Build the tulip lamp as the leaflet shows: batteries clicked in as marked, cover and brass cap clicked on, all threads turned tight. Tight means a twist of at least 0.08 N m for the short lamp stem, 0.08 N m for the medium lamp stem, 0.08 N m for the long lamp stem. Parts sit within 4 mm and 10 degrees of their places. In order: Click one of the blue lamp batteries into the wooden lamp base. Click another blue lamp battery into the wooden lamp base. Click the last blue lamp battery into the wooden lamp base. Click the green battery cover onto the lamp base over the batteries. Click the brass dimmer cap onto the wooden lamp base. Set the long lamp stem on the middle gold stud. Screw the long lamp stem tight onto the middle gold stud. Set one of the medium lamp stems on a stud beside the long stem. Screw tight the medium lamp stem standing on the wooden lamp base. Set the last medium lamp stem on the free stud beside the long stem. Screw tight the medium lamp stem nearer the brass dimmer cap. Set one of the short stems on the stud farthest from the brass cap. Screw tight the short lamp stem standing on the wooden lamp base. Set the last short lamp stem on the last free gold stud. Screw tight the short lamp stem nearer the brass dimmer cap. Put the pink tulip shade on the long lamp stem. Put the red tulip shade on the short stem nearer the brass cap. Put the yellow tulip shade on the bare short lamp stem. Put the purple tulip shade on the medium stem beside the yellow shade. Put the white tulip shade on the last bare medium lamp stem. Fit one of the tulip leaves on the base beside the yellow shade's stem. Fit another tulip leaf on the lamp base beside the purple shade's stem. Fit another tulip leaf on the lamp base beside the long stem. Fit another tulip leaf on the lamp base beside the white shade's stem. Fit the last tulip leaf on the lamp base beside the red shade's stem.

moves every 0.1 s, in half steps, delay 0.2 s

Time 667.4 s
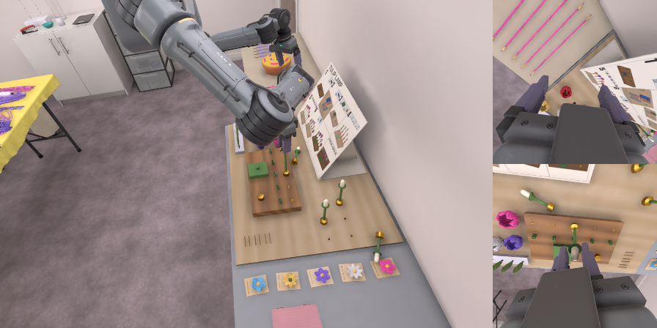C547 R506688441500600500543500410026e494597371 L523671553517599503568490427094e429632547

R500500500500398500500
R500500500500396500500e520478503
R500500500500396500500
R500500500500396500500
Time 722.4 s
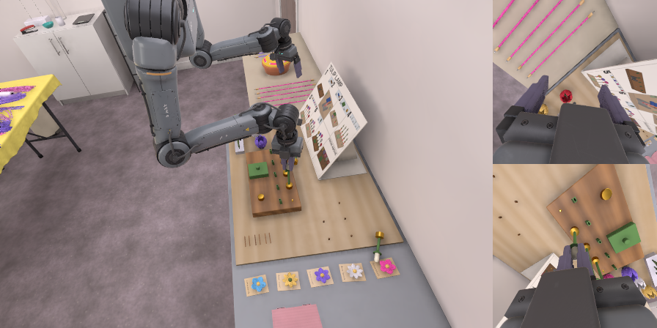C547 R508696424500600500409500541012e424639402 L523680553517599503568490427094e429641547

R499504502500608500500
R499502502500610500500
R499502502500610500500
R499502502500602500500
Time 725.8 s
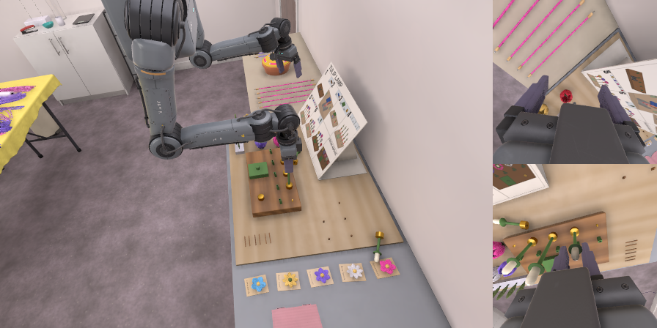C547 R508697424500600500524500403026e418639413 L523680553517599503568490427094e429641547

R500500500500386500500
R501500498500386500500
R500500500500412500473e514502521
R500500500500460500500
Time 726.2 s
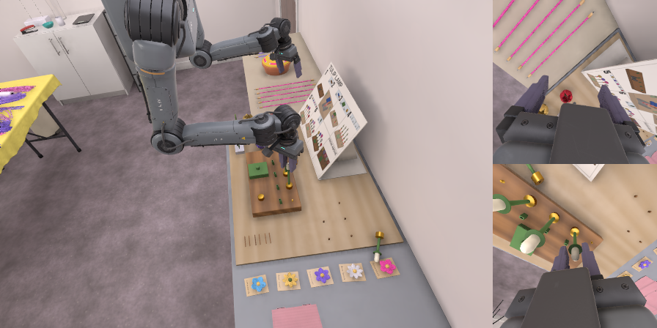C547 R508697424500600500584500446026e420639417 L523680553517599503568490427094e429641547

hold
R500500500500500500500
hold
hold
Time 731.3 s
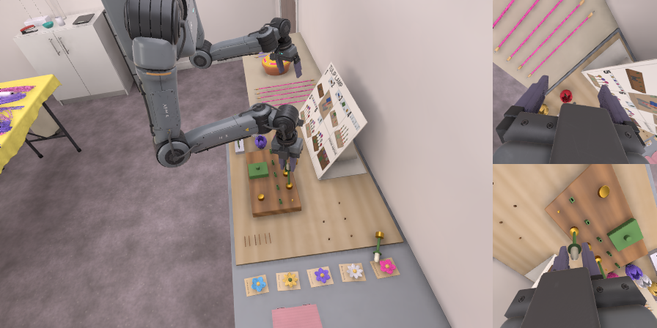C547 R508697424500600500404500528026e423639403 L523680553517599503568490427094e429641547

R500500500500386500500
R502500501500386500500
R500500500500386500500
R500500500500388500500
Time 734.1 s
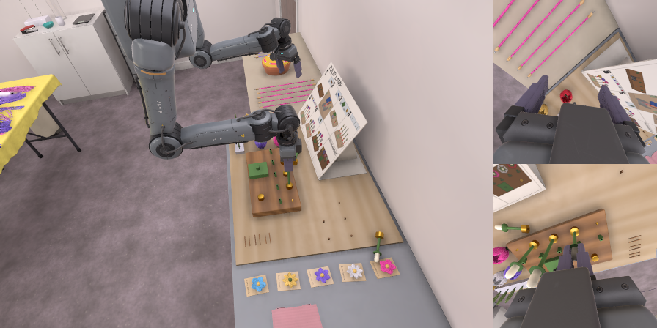C547 R508697424500600500483500402012e418639410 L523680553517599503568490427094e429641547

R500500500500614500500
R499500502500614500500
R499500502500614500500e511500486
R500500500500614500500
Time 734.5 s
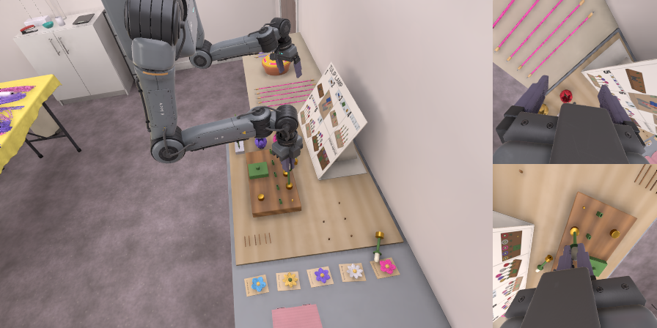C547 R508697424500600500413500450012e420639406 L523680553517599503568490427094e429641547

R500500500500614500500
R500500500500612500500
R499500502500612500500
R499500502500614500500
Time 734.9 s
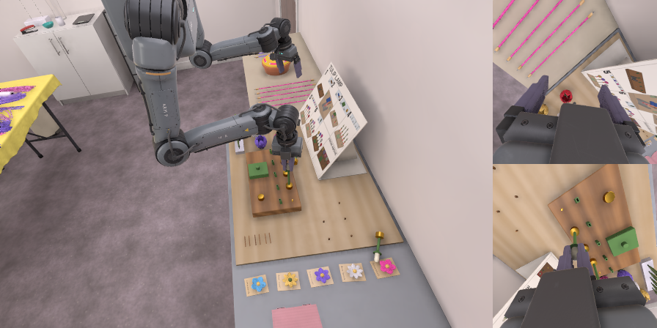C547 R508697424500600500411500545012e425639402 L523680553517599503568490427094e429641547

R499500502500614500500
R499502502500612500500
R499502502500612500500
R499502502500588500500
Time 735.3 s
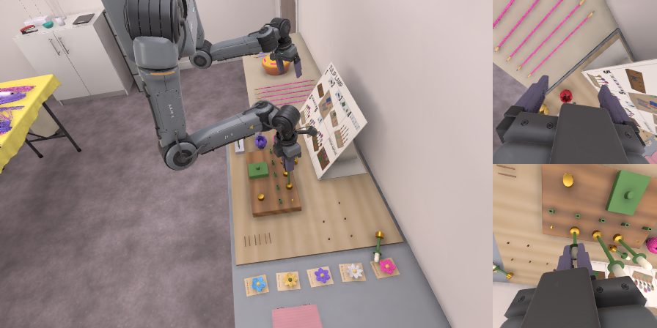C547 R508697424500600500468500595012e429640399 L523680553517599503568490427094e429641547

R499502502500542500500
hold
hold
R499500502500498500514
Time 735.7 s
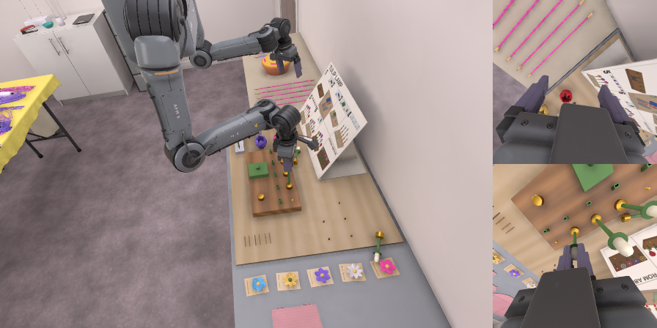C547 R508697424500600500529500596012e434640396 L523680553517599503568490427094e429641547

hold
hold
R500500500
R501500498500490500500
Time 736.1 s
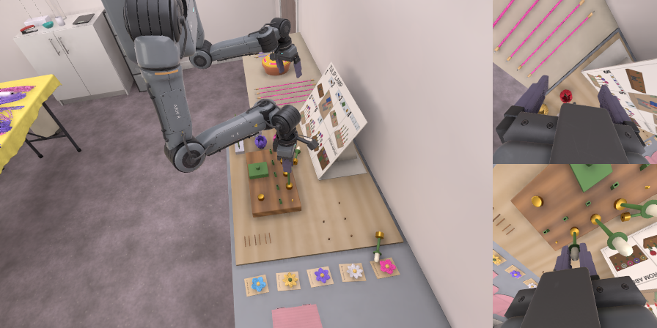C547 R508697424500600500529500596026e434640396 L523680553517599503568490427094e429641547

R501500498500450500500
R500500500500408500500
R500500500500390500500
R500500500500386500500
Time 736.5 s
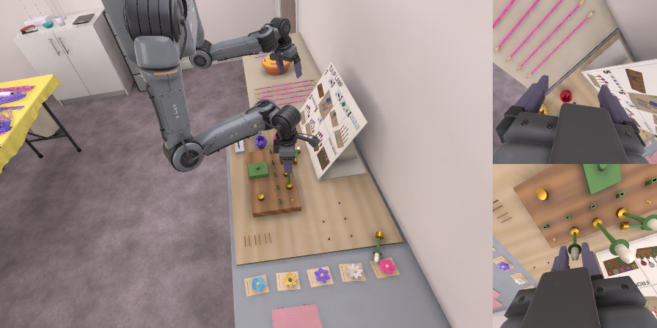C547 R508697424500600500502500600026e433640397 L523680553517599503568490427094e429641547

R500500500500386500500
R500500500501386498500
R500500500501386498500
R500500500500388500500
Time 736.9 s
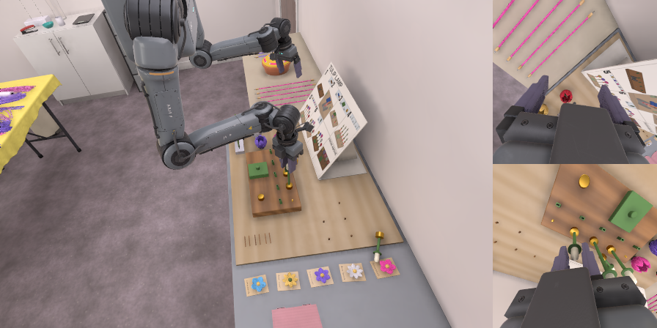C547 R508697424500600500425500566026e427640400 L523680553517599503568490427094e429641547

R503500500500388500500
R500500500500386500500
R499500502500386500500
R500500500500388500500
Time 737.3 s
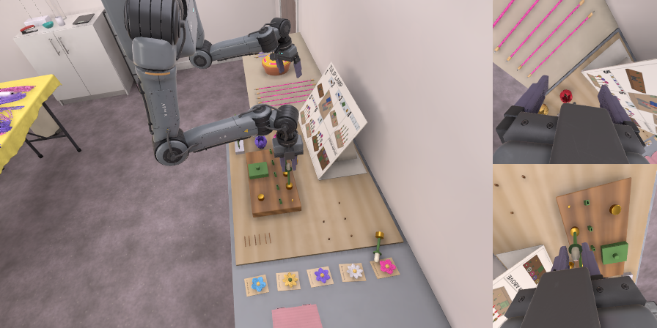C547 R508697424500600500401500484026e422639404 L523680553517599503568490427094e429641547

R500500500500386500500
R500500500500386500500
R500500500502388501500
R500500500500386500500
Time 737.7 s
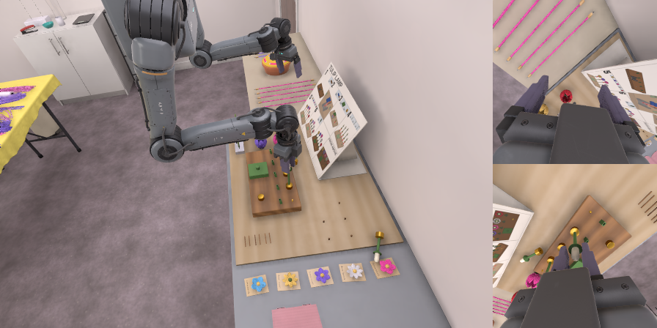C547 R508697424500600500449500414026e419639407 L523680553517599503568490427094e429641547

R500500500500386500500
R501500498499386502500
R502500501500388500500e509502527
R500498500500388500500
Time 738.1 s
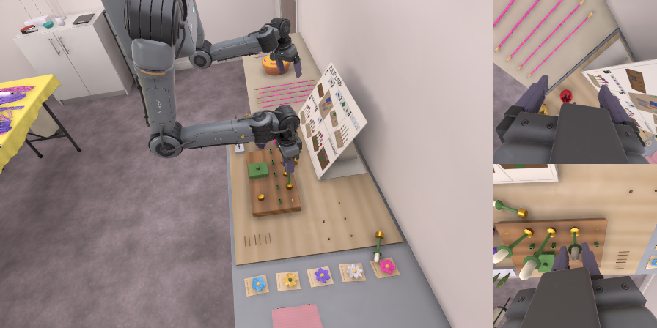C547 R508697424500600500534500406026e418639412 L523680553517599503568490427094e429641547

R500500500500386500500
R500500500500394500473
R500500500500436500500
R500500500499478502500
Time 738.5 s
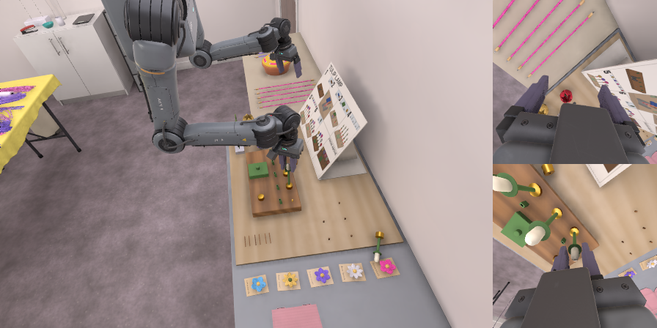C547 R508697424500600500594500465026e420639417 L523680553517599503568490427094e429641547

hold
hold
hold
R502500501500510500500
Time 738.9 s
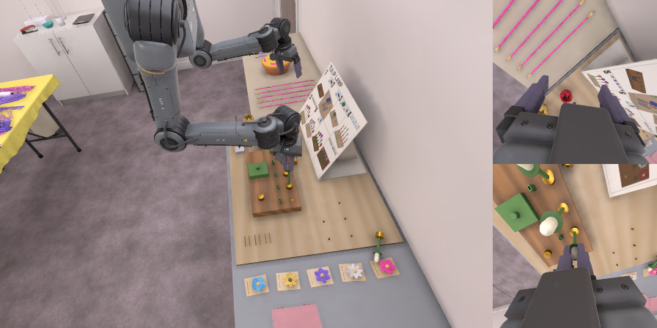C547 R508697424500600500599500484013e422640419 L523680553517599503568490427094e429641547

R502500501500550500500
R502500501501592498500
R502500501501610498500
R502500501501614498500
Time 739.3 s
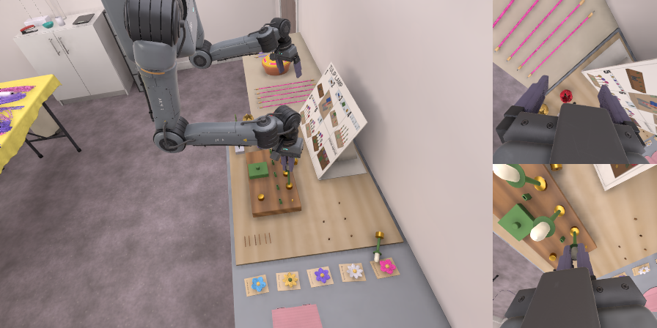C547 R508697424500600500591500458012e421639418 L523680553517599503568490427094e429641547

R502500501501614498500
R502500501501612498500
R502500501500612497500
R502500501498614499500
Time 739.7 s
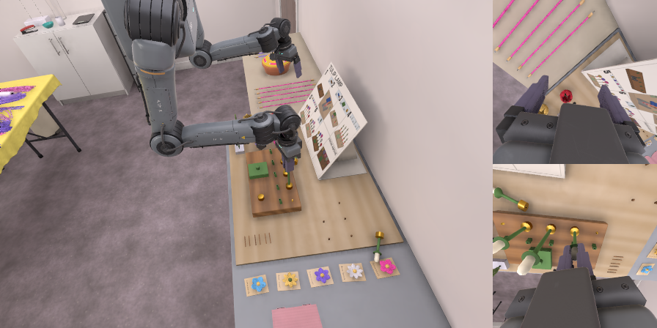C547 R508697424499600500516500401012e419639413 L523680553517599503568490427094e429641547

R502500501500614500500
R502500501500612500500
R502500501498612499500
R500500500498612499500
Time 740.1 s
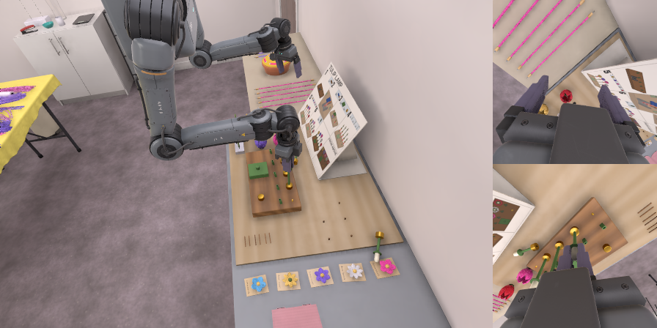C547 R508697424500600500442500418012e419639410 L523680553517599503568490427094e429641547

R500500500500614500500
R500500500500614500500
R500500500500612500500
R500500500500612500500
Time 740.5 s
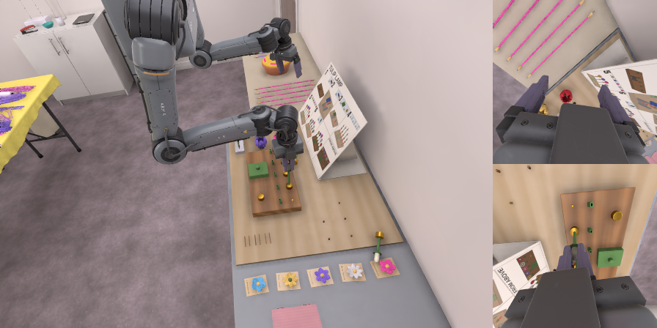C547 R508697424500600500400500492012e421639406 L523680553517599503568490427094e429641547

R500500500500614500500
R500500500500614500500
R500500500500614500500
R500500500500614500500
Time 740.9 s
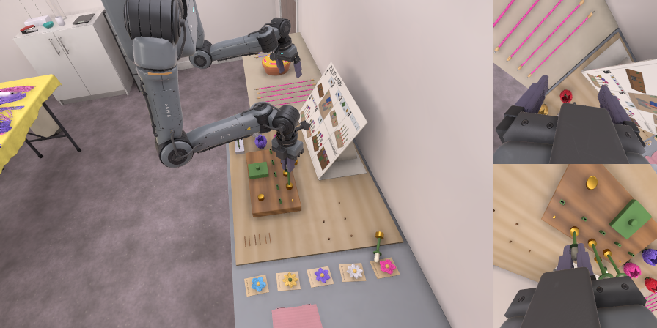C547 R508697424500600500438500579012e427640401 L523680553517599503568490427094e429641547

R500502500500614500500
R500502500499606502500e522500484
R500500500499566502500
R499500502500524500500
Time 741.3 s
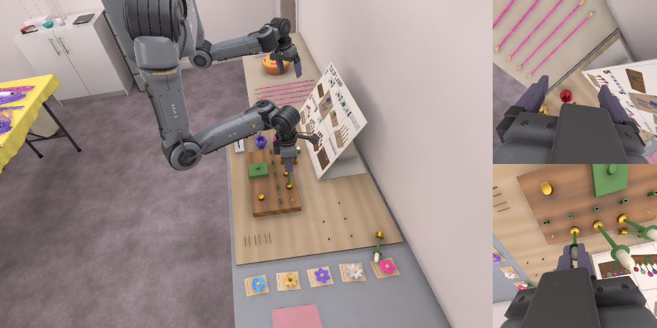C547 R508697424500600500517500598013e432640398 L523680553517599503568490427094e429641547

hold
R500500500500502500500
hold
R500500500500506500500
R500500500500536500500
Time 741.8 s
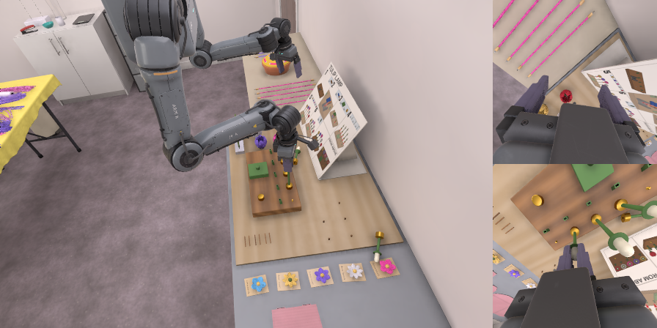C547 R508697424500600500528500596012e433640398 L523680553517599503568490427094e429641547

R500500500500562500500
R500500500500546500500
hold
hold
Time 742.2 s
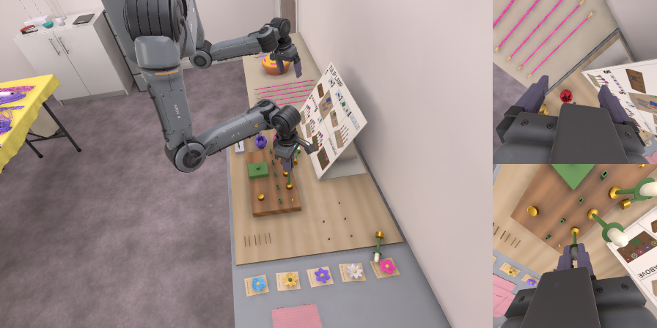C547 R508697424500600500554500584013e434640397 L523680553517599503568490427094e429641547

R500502500500502500517
hold
hold
hold
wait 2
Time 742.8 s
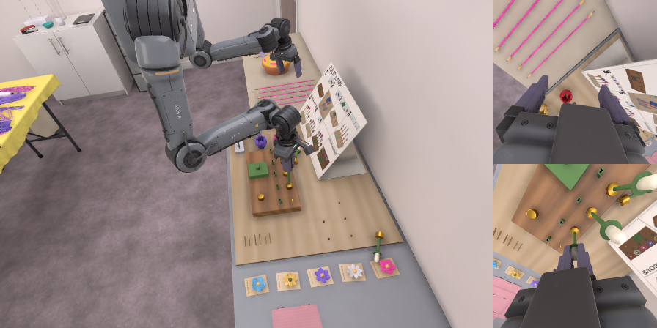C547 R508697424500600500556500583018e435640396 L523680553517599503568490427094e429641547

R500498500500496500500
R500490500500474500500e490498493
R500482500500446500500e485496486
R500474500500420500500e486494482
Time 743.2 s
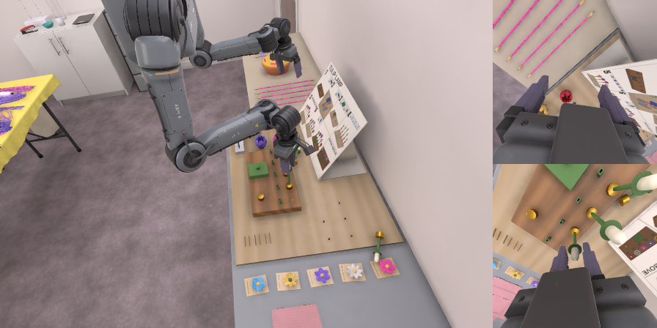C547 R508697424500600500555500583029e435640396 L523680553517599503568490427094e429641547

R502468501500404500500
R503470502500398500500
R508474506500398500500
R522476517501398496500
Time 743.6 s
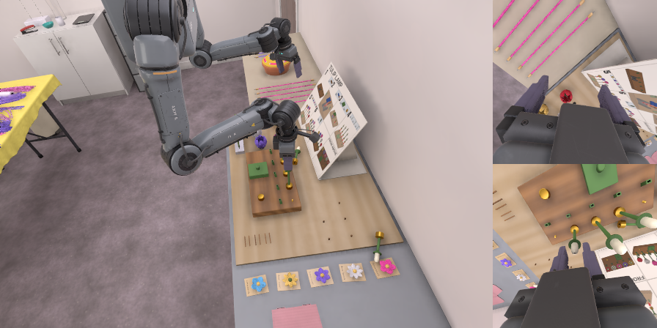C547 R508692424500600500502500600029e432639392 L523680553517599503568490427094e429641547

R536478528503398492488
R546484535503398490500
R549488538501398488500
R548492539500398487500
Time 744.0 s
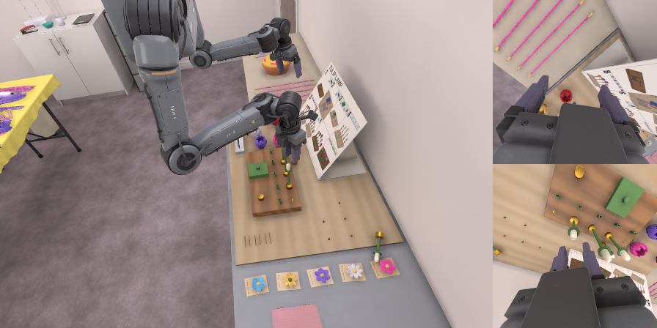C547 R513686428503600501430501571029e432639395 L523680553517599503568490427094e429641547

R546496538498398486500
R536502538497398485500
R529508538494398485500
R521516539493398492500
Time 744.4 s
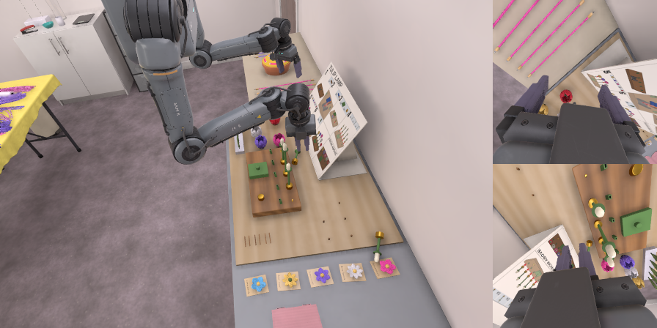C547 R523685436509599506400509501017e434641407 L523680553517599503568490427094e429641547

R513522538493398500500
R503530538493398502500
R495538539493396502500
R489542540495398504500
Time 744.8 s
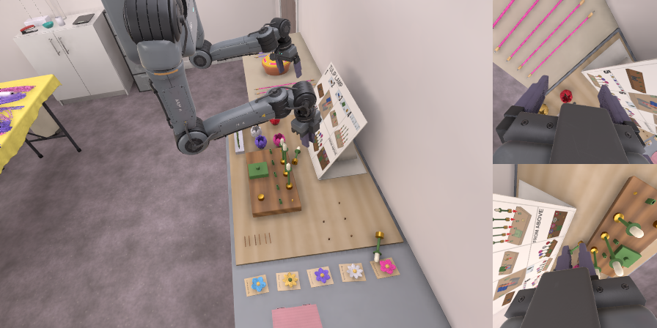C547 R528689446508599510438512423017e437641418 L523680553517599503568490427094e429641547

R488546539498398503500
R488546539501396506500
R486546537504396505500
R486546537505398504500
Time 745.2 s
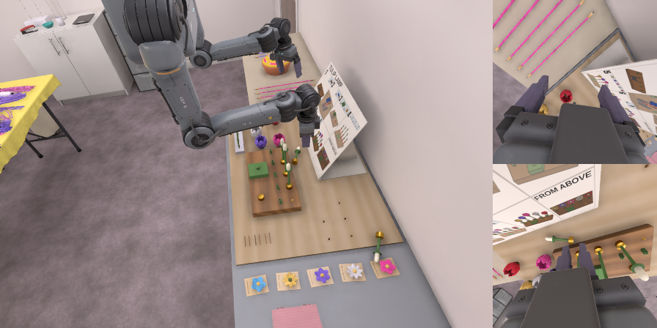C547 R526697454499600509502509400017e440641422 L523680553517599503568490427094e429641547

R486546537506400505500
R489544534508404506500
R491540531508414506500
R491534521506446502500
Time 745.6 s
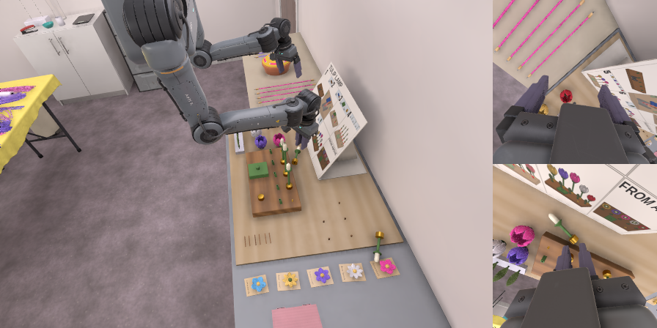C547 R523708462489599507572513432017e448640425 L523680553517599503568490427094e429641547

R494528508503480500500
R494518501502496501500
hold
hold
